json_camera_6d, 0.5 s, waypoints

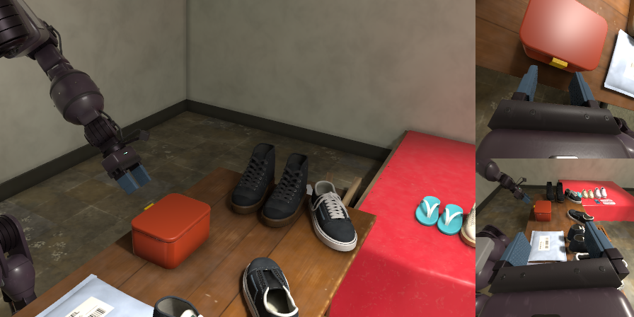R -390 125 627, 52 -21 83, 85 6 -52, 94. L -274 70 1284, 58 81 4, -33 28 -90, 56. Camera 1262, 5 -89 -44
{"right": {"position": [-0.390, 0.125, 0.627], "rotation": [-0.062, -0.976, -0.209, 0.852, 0.057, -0.521], "gripper": 0.094}, "left": {"position": [-0.274, 0.070, 1.284], "rotation": [0.745, -0.508, -0.433, -0.333, 0.280, -0.900], "gripper": 0.056}}

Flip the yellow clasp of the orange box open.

{"right": {"position": [-0.390, 0.125, 0.627], "rotation": [-0.062, -0.976, -0.210, 0.852, 0.058, -0.521], "gripper": 0.094}, "left": {"position": [-0.274, 0.096, 1.287], "rotation": [0.651, -0.449, -0.612, -0.485, 0.374, -0.791], "gripper": 0.056}}
